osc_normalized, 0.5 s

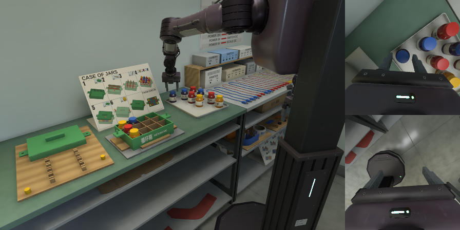R 286 -245 804, 0 0 -100, 0 -100 0, 110. L 668 358 891, 33 -8 -94, -25 -97 0, 55. Base. Camera -658 542 1349, 89 -12 -43, -15 -99 -4

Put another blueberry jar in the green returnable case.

[0.000, 0.000, 0.000, 0.000, 0.000, 0.000, -1.00, -0.002, -0.002, -0.082, -0.013, -0.001, 0.000, 0.99, 0.000, 0.000, 0.000]
